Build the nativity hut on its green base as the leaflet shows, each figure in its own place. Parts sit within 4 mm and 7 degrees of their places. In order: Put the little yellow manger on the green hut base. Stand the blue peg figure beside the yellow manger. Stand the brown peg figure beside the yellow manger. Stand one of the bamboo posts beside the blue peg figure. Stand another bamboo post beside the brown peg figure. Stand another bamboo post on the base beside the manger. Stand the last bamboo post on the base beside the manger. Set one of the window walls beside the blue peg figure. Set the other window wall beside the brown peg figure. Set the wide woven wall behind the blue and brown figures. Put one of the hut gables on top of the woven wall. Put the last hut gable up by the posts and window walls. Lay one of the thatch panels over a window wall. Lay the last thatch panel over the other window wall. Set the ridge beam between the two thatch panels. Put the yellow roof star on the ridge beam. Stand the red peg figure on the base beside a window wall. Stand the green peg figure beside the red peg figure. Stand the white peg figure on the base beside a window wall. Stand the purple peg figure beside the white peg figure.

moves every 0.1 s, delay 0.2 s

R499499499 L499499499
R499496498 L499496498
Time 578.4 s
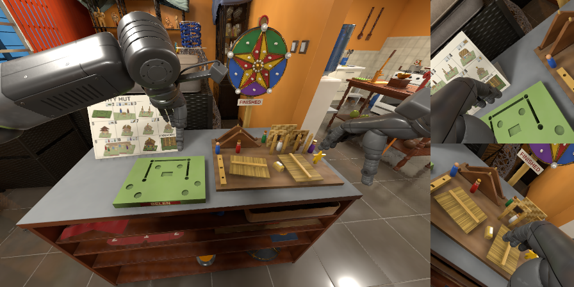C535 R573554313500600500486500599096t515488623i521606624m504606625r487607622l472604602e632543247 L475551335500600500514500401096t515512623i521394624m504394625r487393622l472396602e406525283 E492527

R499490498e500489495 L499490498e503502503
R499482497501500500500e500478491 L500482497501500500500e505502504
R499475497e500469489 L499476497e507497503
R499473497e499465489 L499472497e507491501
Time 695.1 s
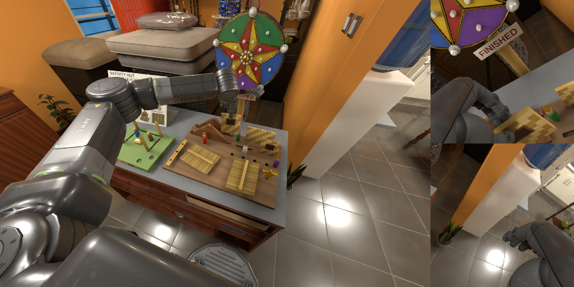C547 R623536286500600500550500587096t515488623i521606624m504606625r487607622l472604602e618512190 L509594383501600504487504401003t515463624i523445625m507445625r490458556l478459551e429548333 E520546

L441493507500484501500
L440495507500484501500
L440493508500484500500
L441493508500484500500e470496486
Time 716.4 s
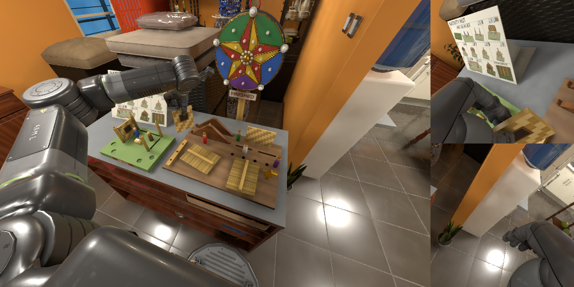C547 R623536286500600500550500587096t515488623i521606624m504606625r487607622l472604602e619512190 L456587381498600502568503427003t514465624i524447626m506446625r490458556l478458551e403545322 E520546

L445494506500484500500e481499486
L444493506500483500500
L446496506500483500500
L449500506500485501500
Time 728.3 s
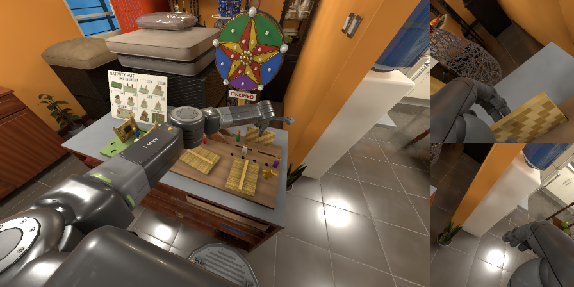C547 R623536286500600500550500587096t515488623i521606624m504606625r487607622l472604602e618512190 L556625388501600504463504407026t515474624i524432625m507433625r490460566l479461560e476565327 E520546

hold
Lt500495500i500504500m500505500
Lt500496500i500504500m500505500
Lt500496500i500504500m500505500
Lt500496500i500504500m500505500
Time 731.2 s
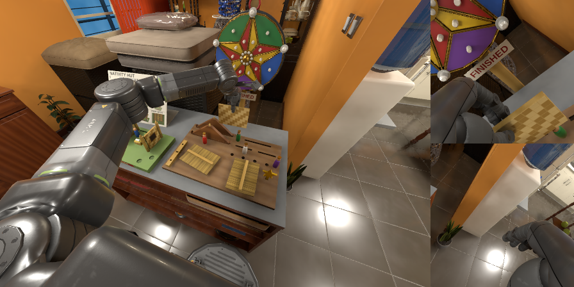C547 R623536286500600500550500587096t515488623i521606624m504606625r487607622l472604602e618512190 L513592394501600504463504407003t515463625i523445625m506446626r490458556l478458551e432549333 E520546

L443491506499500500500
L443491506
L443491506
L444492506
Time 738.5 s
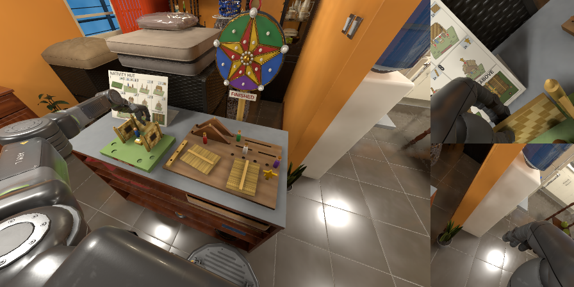C547 R623536286500600500550500587096t515488623i521606624m504606625r487607622l472604602e619512190 L400624408499600500462500408003t515464625i523445625m508446626r490457556l478458551e389562310 E520546

hold
Lt501491497i500503499m498506497
Lt500499500i500501500m500501500
Lt500501500i500499500m500499500
Lt500501500i500498500m501498500
Lt500501500i500497500m500498500
Lt500502500i500497500m500497500
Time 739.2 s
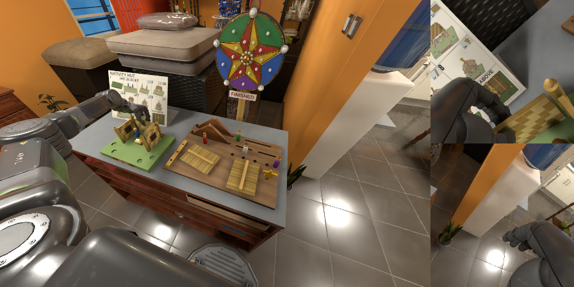C547 R623536286500600500550500587096t515488623i521606624m504606625r487607622l472604602e619512190 L400624408498600500462500408007t515466625i524444625m508445626r490457556l478458551e389562310 E520546

L501499500t500506499i500493500m500491499r500501502l500501501
Lt500510499i500488500m499487499r500502506l501502505
Li500490500r500500505l501503505
Lt500504500r500501503l500501504
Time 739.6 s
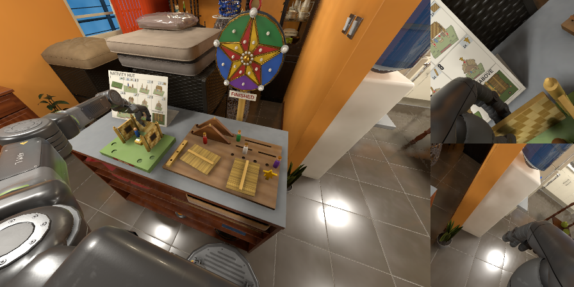C547 R623536286500600500550500587096t515488623i521606624m504606625r487607622l472604602e619512190 L400625407499600500462500408021t515472624i524436625m508436625r490459558l478459553e389562310 E520546

Lm499499500r500500502l500500503
Lr500500502
L501495500r500500502
L501488500r500500502l501500501
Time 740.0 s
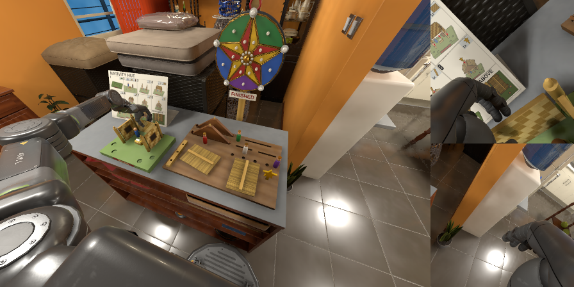C547 R623536286500600500550500587096t515488623i521606624m504606625r487607622l472604602e619512190 L400625407499600500462500408030t515476624i524431625m507431625r490459562l478460557e389562310 E520546

L504477500r500500502
L510464499r500500502l500500501
L520457498l500501501
L533460496r500501501
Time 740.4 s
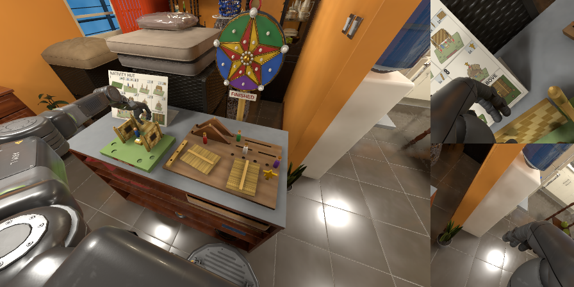C547 R623536286500600500550500587096t515488623i521606624m504606625r487607622l472604602e619512190 L402616408499600500462500408030t515476624i524431625m506431625r490459565l478460559e388559309 E520546

L544472495e499488499
L552485495500500500500e503491504
L555496495
L556502495500500499500
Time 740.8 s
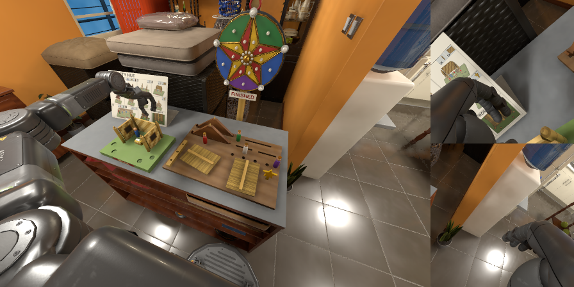C547 R623535286500600500550500587096t515488623i521606624m504606625r487607622l472604602e619512190 L418604406498600501462500408030t515476624i524431625m506431625r490460566l478461559e387553309 E520546

L555504495
L555505495501500499500
L556505494
L555505494500499499500e520499517
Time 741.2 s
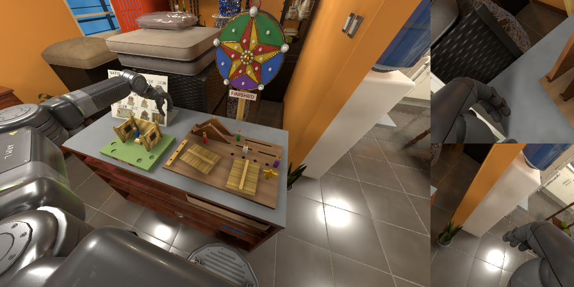C547 R623535286500600500550500587096t515488623i521606624m504606625r487607622l472604602e619512190 L441605404499600501462501408030t515476624i524431625m506431625r490460566l478461559e392554314 E520546

L555505494
L555504495
L555505495
L555505494501500499500
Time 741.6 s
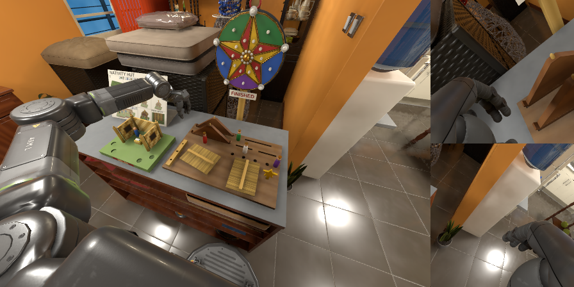C547 R623535286500600500550500587096t515488623i521606624m504606625r487607622l472604602e619512190 L463607402500600501463501407030t515476624i524431625m506431625r490460566l478461559e401554321 E520546

L553506494
L548510495e530503514
L537514496e526504511
L519517498e514505505
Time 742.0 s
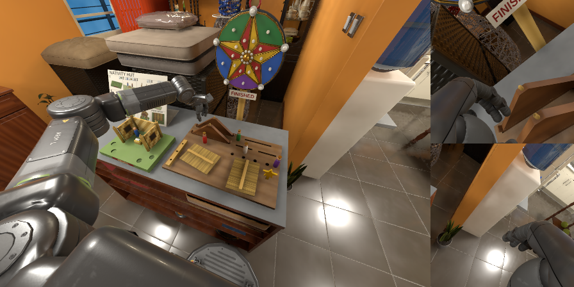C547 R623535286500600500550500587096t515488623i521606624m504606625r487607622l472604602e618512190 L485611400500600502463502407030t515476624i524431625m506431625r490460566l478461559e413556327 E520546

L505515499
L499507500
hold
hold
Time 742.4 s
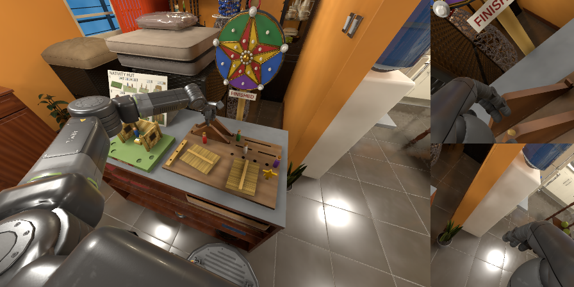C547 R623536286500600500550500587096t515488623i521606624m504606625r487607622l472604602e618512190 L490616399500600502463502407030t515476624i524431625m506431625r490460566l478461559e417558329 E520546

L499499499
hold
hold
L498504500
L497510500500499499500
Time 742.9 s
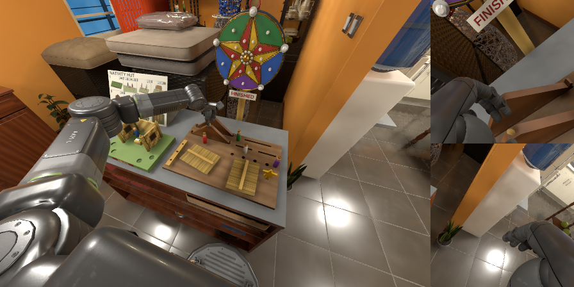C547 R623536286500600500550500587096t515488623i521606624m504606625r487607622l472604602e618512190 L490616399501600502463502407030t515476624i524431625m506431625r490460566l478461559e417558329 E520546

L497517500
L498520500
L499519500501500500500
L499515499
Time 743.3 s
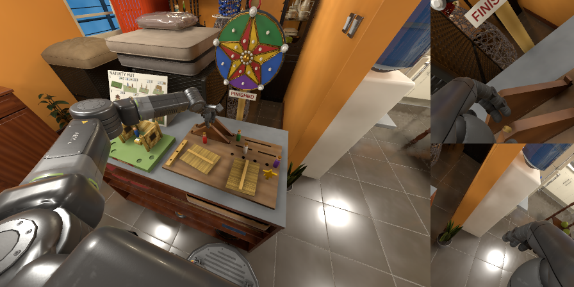C547 R623535286500600500550500587096t515488623i521606624m504606625r487607622l472604602e619512190 L489621399501600502464503407030t515476624i524431625m506431625r490460566l478461559e417561329 E520546

L500507499
hold
hold
L499499500
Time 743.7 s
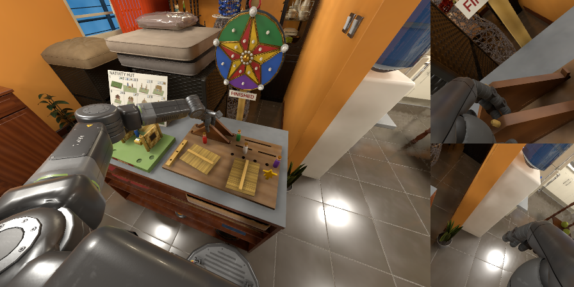C547 R623535286500600500550500587096t515488623i521606624m504606625r487607622l472604602e619512190 L489627399501600503464503407030t515476624i524431625m506431625r490460566l478461559e418563328 E520546

hold
Lt500495500i500505500m500504500
hold
Lt500495500i500505500m500504500
Lt500495500i500505500m500504500
Lt500496500i500505500m500504500
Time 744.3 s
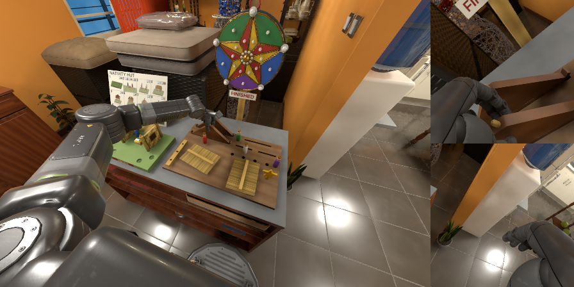C547 R623535286500600500550500587096t515488623i521606624m504606625r487607622l472604602e619512190 L489627399501600503464503407021t515471624i524435625m506435625r490460566l478461559e418563328 E520546

Lt500495500i500506500m500504500
Lt500495500i500506500m500504501
Lt500500499i500500499m500504500
Lt500495498i499504498m500501499
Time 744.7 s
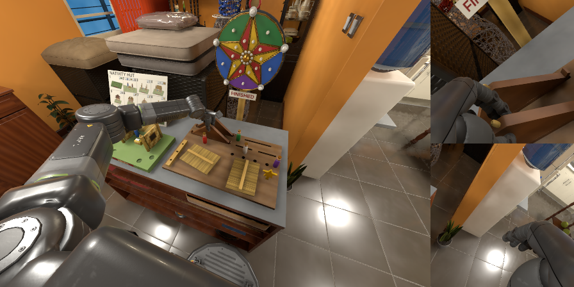C547 R623535286500600500550500587096t515488623i521606624m504606625r487607622l472604602e619512190 L489627399501600503464503407013t515468625i524440626m506439626r490460566l478461559e418563329 E520546

Lt501487496i498507498m500503498r500500498l501500498
Lt502480494i498510498m499506497r500500497
Lt502480493i498511496m499508496r500500497l501499497
L499495499r500500497
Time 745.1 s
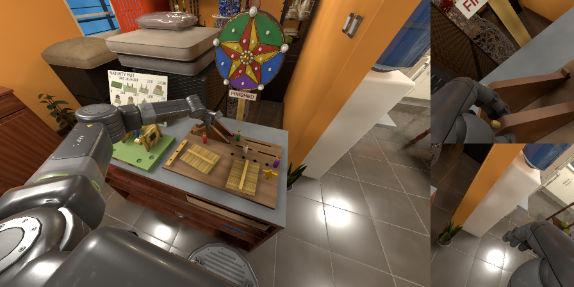C547 R623535286500600500550500587096t515488623i521606624m504606625r487607622l472604602e619512190 L489627399501600503464503407011t515466624i524441626m506440625r490460564l479461558e418563328 E520546

L499488499r500500497l501500498
L498475500r500500497l500500498
L495461501r500500497l500500498
L487451501e488478497
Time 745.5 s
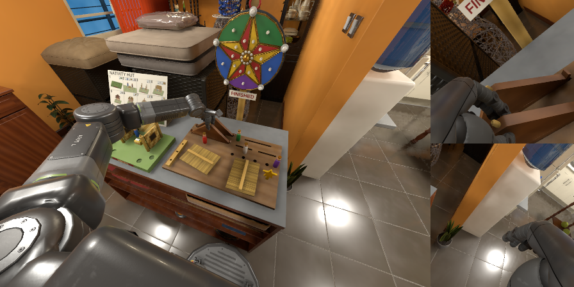C547 R623535286500600500550500587096t515488623i521606624m504606625r487607622l472604602e619512190 L489622399501600503463503407011t515466624i524441626m506440625r490460561l479461555e417561328 E520546

L476449501r500499497l500499498e482476494
L464455502e476480490
L454465503e472487486
L446474505r500499499l500499499e470492483
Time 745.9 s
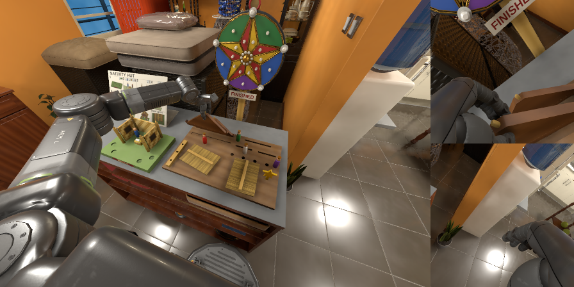C547 R623536286500600500550500587096t515488623i521606624m504606625r487607622l472604602e618512190 L481604400501600503464503407011t515466624i524441626m506440625r490459557l478460552e409553326 E520546

L443482505e469495480
L442488504
L442489504r500499499
L442489505
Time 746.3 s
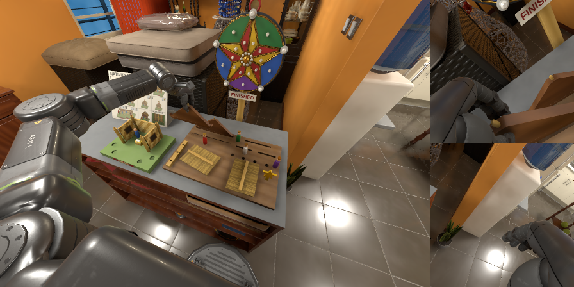C547 R623537286500600500550500587096t515488623i521606624m504606625r487607622l472604602e619513190 L458596402501600503464503407011t515466624i524441626m506440625r490459557l478459552e397551318 E520546

L442489505
L442488504
L443488504
L442489504
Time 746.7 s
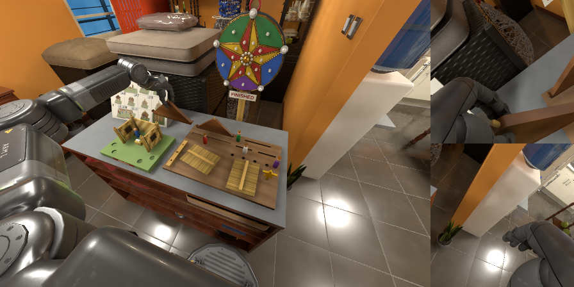C547 R623536286500600500550500587096t515488623i521606624m504606625r487607622l472604602e619512190 L435592404502600503464503407011t515466624i524441625m506440625r490458556l478459551e389551311 E520546

L443489505
L443490505
L447494504
L458502503499499501500e499497499
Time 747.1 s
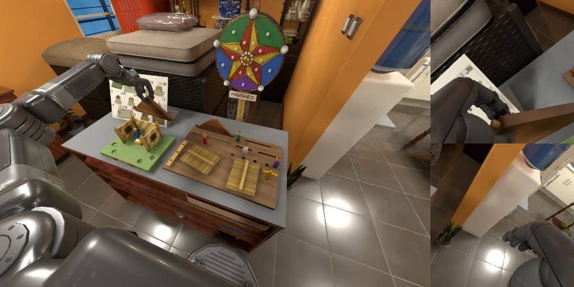C547 R623536286500600500550500587096t515488623i521606624m504606625r487607622l472604602e619512190 L411588406502600503464503407011t515466624i524441625m506440625r490458556l478459551e386551308 E520546

L478511502
L494512501
L500507500
hold
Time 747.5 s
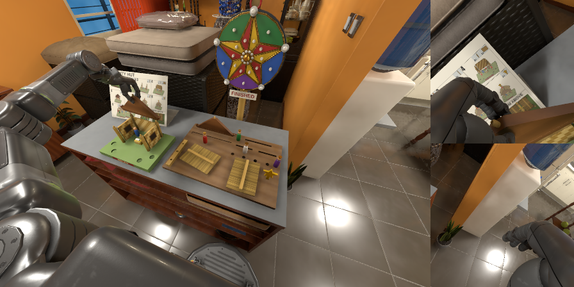C547 R623535286500600500550500587096t515488623i521606624m504606625r487607622l472604602e619512190 L399590407501600502464502407011t515466624i524441625m506440625r490458556l478459551e386550308 E520546

L501499499
hold
hold
L501500500501500499500
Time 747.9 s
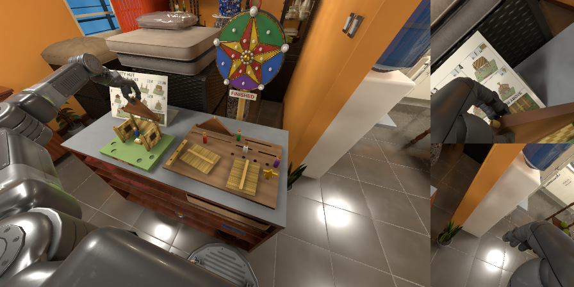C547 R623535286500600500550500587096t515488623i521606624m504606625r487607622l472604602e619512190 L399591407501600502464502407011t515466624i524441625m506440625r490458556l478459551e386550307 E520546

L502501499501499498500
L502501499
L502500499
L501500500
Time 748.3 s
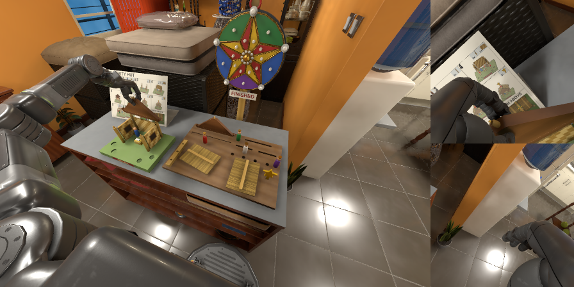C547 R623535286500600500550500587096t515488623i521606624m504606625r487607622l472604602e619512190 L400592407503600503465504406011t515466624i524441625m506440625r490458556l478459551e385551307 E520546

L501501500
L501501500
L501501500
L501501499
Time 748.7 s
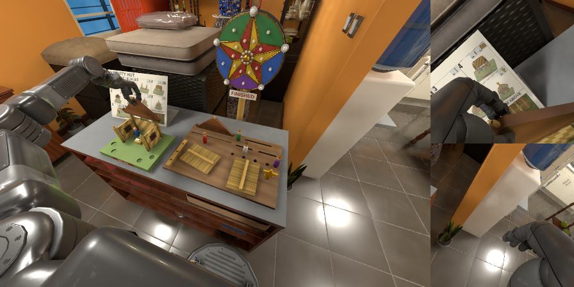C547 R623535286500600500550500587096t515488623i521606624m504606625r487607622l472604602e619512190 L400593407503600503465504406011t515466624i524441625m506440625r490458556l478459551e385551307 E520546

L501501499
L501502499
L500502500
L500502500
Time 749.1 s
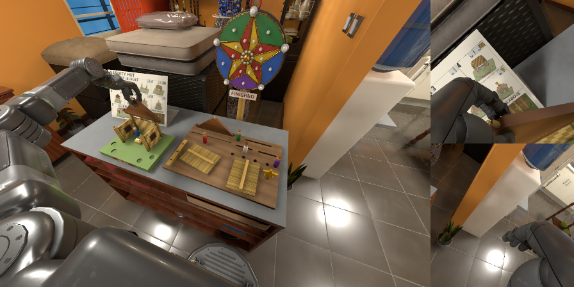C547 R623535286500600500550500587096t515488623i521606624m504606625r487607622l472604602e619512190 L400594407503600503465504406011t515466624i524441625m506440625r490458556l478459551e385551307 E520546

L501502500
hold
L501501499
hold
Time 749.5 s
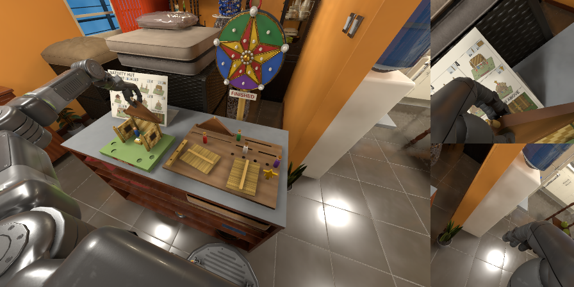C547 R623535286500600500550500587096t515488623i521606624m504606625r487607622l472604602e619512190 L400595407503600503465504406011t515466624i524441625m506440625r490458556l478459551e385552307 E520546

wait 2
Lt501490497i499505498m500504498
Lt499500500i500501500m500501500
Lt500501500i500499500m500499500
Lt500501500i500498500m500498500
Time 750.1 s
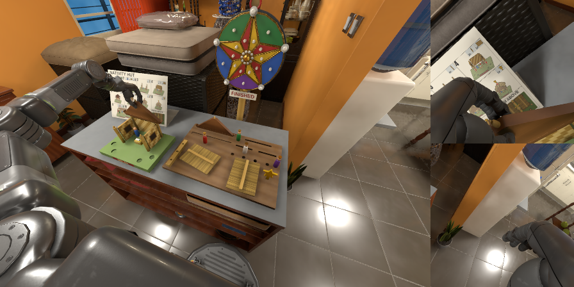C547 R623535286500600500550500587096t515488623i521606624m504606625r487607622l472604602e619512190 L400596407503600503465504406012t515467624i524440626m506440625r490458556l478459551e385552306 E520546

Lt500501500i500498500m500498500
Lt500502500i500497500m500497500
Lt501507500i500492500m500493500r500500503l500501501
Lm500494500r500501504l501503503
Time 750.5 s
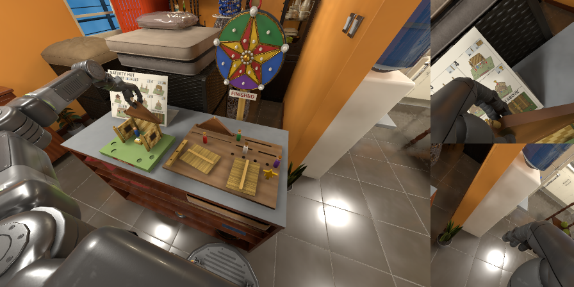C547 R623535286500600500550500587096t515488623i521606624m504606625r487607622l472604602e619512190 L400595407503600503465504406016t514469625i524438626m506437625r490458556l478459551e385552306 E520546

Lr500502507l501502505
Ll500501503
Lr500501504l500500502
Ll500500502
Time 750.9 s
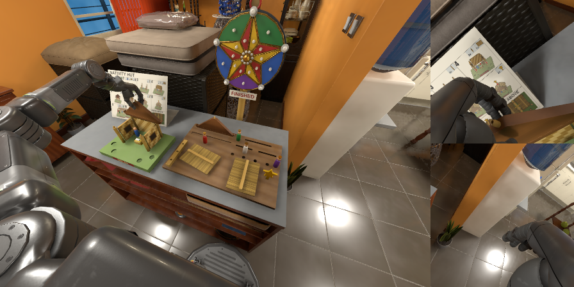C547 R623535286500600500550500587096t515488623i521606624m504606625r487607622l472604602e619512190 L400595407503600503465504406029t515475625i524431626m506431625r490460562l479461555e385552306 E520546

L501495500r500500502
L502486500l501500502
L511477501
L526470502l500500502
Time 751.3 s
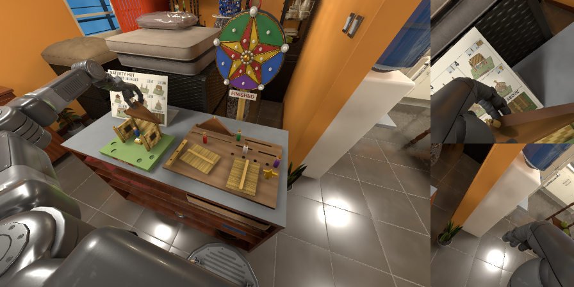C547 R623535286500600500550500587096t515488623i521606624m504606625r487607622l472604602e619512190 L400594407503600503465504406030t515476625i524430626m506431625r490460565l478461558e385551307 E520546

L541476503
L552492504
L557506504
L558512504499501501500e515500514
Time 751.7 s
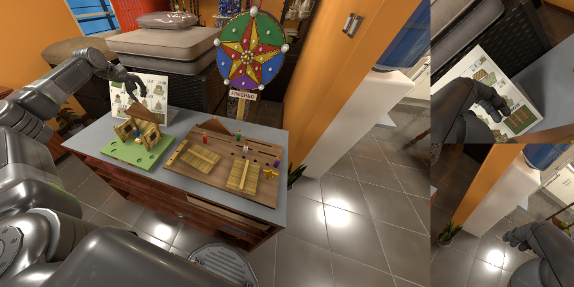C547 R623535286500600500550500587096t515488623i521606624m504606625r487607622l472604602e619512190 L411585408503600503465504406030t515476625i524430626m506431625r490460566l478461560e388549310 E520546

L558513504e518497517
L558512504
L558512504
L559512504
